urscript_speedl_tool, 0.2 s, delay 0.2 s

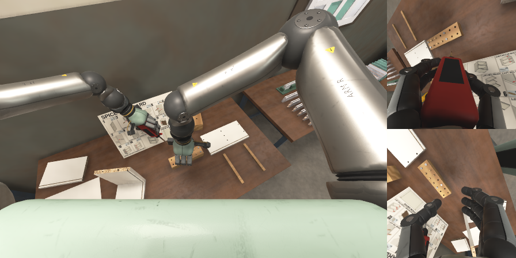R -34 572 234, 0 100 1, -6 1 -100, 39, tips 0 -29 145, 23 28 147, 0 28 147, -23 28 147. L -201 589 370, 41 91 -1, -91 41 4, 35, tips 0 24 144, 23 -28 147, 0 -29 146, -23 12 137. Base. Head 0 57. Camera 854, 0 84 54, 100 0 0

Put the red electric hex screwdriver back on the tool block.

speedl(in_tool([0.000, 0.002, -0.001, 0.00, 0.00, 0.00]), a=5) # right
rq_move(175) # right
set_thumb([0.000, 0.000, 0.000]) # right
set_index([0.000, 0.000, 0.000]) # right
set_middle([0.000, 0.000, 0.000]) # right
set_ring([0.000, 0.000, 0.000]) # right
speedl(in_tool([0.002, 0.000, -0.001, 0.00, 0.00, 0.00]), a=5) # left
rq_move(214) # left
set_thumb([0.000, 0.000, 0.000]) # left
set_index([0.000, 0.000, 0.000]) # left
set_middle([0.000, 0.000, 0.000]) # left
set_ring([0.000, 0.000, 0.000]) # left
set_base([0.109, -0.231, -0.19])
set_head([0.00, 0.00])
